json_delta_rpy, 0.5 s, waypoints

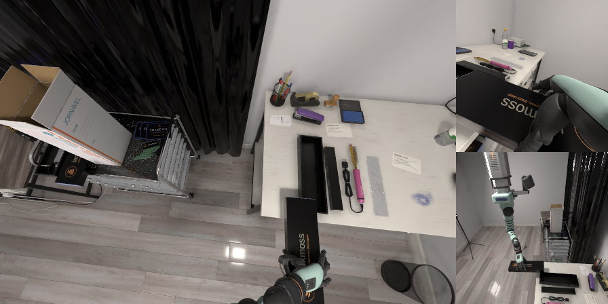R 176 -270 94, 42 -10 -90, 2 -99 12, 96, tips 12 -15 121, 27 115 120, 5 107 125, -16 109 121, -44 122 85. Base. Camera 256 6 798, 36 4 -93, 11 -99 0

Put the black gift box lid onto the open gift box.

{"arm": {"position": {"x": 0.1, "y": 1.1, "z": 0.1}, "thumb": {"thumb_x": -0.8, "thumb_y": 14.1, "thumb_z": 3.7}, "index": {"index_x": 0.5, "index_y": 1.6, "index_z": -0.9}, "middle": {"middle_x": 0.0, "middle_y": -8.4, "middle_z": 1.1}, "ring": {"ring_x": 0.8, "ring_y": -6.6, "ring_z": 2.1}, "little": {"little_x": -0.6, "little_y": 0.6, "little_z": -0.6}}, "base": {"forward": 0.0, "left": 36.9, "turn_left": 0.0}}
